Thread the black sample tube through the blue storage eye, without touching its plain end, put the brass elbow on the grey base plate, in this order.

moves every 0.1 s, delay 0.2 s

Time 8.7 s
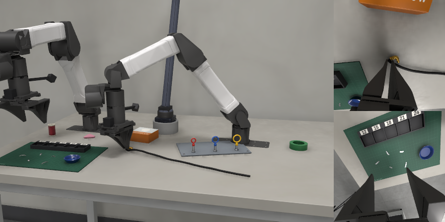C513 R392574524500600499595499469075 L460601541498600500585501447010

hold
hold
hold
L504504500
L504505500
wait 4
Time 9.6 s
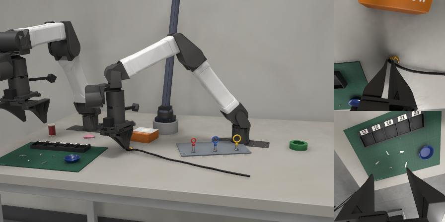C513 R392574524500600499595499469075 L460601541498600499585501447010

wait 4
L503502501
L502500501
L501497500
L501495499
L500493499500500499500
L500494499
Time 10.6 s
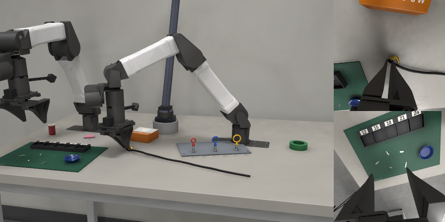C513 R392574524500600499595499469075 L460600541499600500585500447010

L499495500
L500498500
hold
hold
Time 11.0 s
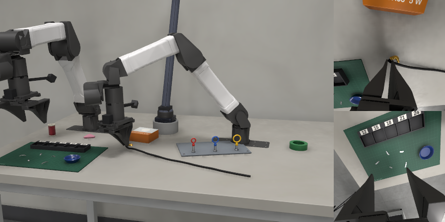C513 R392574524500600499595499469075 L460598541500600500585500447010

L510499489500496500500
L520496477500493500500
L526493470500490500500
L526492469499490500500
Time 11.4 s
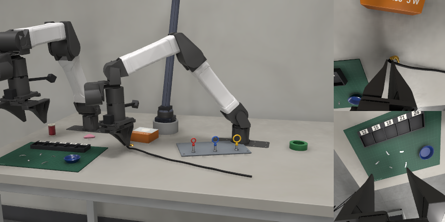C513 R392574524500600499595499469075 L462598539500600500586500449010

L526493469499489500500
L527493468499489501500
L528493467500490501500
L530494467500490500500
